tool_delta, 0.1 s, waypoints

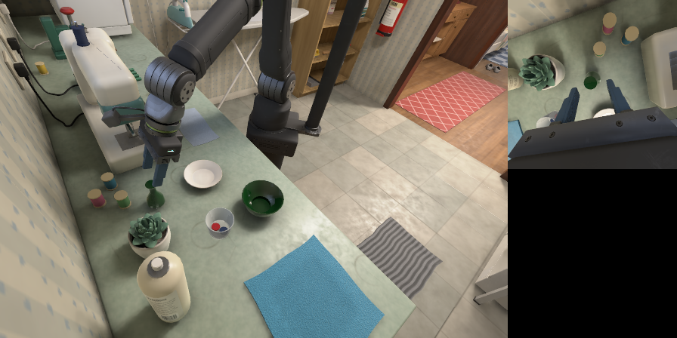R -183 453 386, -26 95 -18, -58 0 81, 53. Camera 565, 9 73 68, 99 -12 0

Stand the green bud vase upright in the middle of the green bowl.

R501498500500500500500
